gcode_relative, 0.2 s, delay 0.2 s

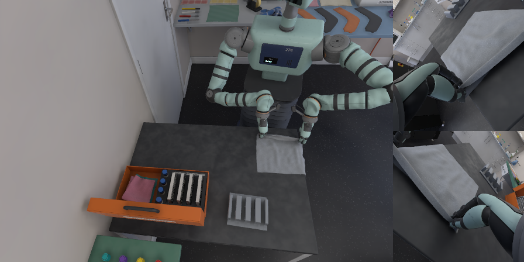R 395 0 20, -10 -2 -99, 97 20 -10, 0, tips 13 34 106, 19 42 105, 5 40 107. L 373 187 20, -10 -2 -99, -99 -11 10, 0, tips 12 -36 103, 17 -47 105, 3 -45 104. Base. Camera 1122 -37 1010, -54 -25 -80, -31 95 -8

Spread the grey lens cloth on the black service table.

T1 G91 G1 X0.6 Y-0.1 Z2.8 A0.0 B0.0 C0.2 S0.0
T2 G91 G1 X0.0 Y0.1 Z2.2
